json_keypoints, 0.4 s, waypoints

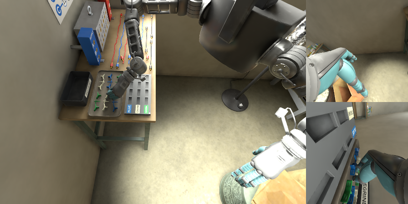R 620 -221 17, 58 -50 -64, 71 69 10, 5, tips 14 32 125, 16 61 125, 6 44 74, -10 40 67. L 424 394 187, 0 0 -100, -100 0 0, 96, tips 15 12 123, 21 -106 124, 4 -106 125, -13 -107 122. Camera 731 234 700, -35 -36 -87, -78 62 5
{"right": {"points": [550.3, -161.0, 94.3, 610.9, -230.0, 16.2, 628.7, -212.8, 18.7], "thumb": [14.2, 32.3, 124.6], "index": [16.0, 60.7, 125.0], "middle": [6.0, 43.6, 74.1], "ring": [-10.0, 40.2, 66.6]}, "left": {"points": [423.7, 393.7, 307.0, 365.7, 393.8, 186.9, 481.7, 393.7, 187.0], "thumb": [15.0, 12.0, 123.1], "index": [21.1, -105.6, 124.2], "middle": [4.0, -106.2, 125.3], "ring": [-12.6, -106.9, 121.5]}}

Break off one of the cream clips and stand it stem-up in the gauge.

{"right": {"points": [550.4, -161.5, 93.8, 612.7, -228.8, 15.8, 627.0, -215.0, 17.8], "thumb": [15.2, 41.3, 124.7], "index": [16.0, 54.7, 126.1], "middle": [5.9, 43.5, 74.0]}, "left": {"points": [423.8, 393.5, 306.9, 365.8, 393.5, 186.9, 481.8, 393.4, 186.9]}}
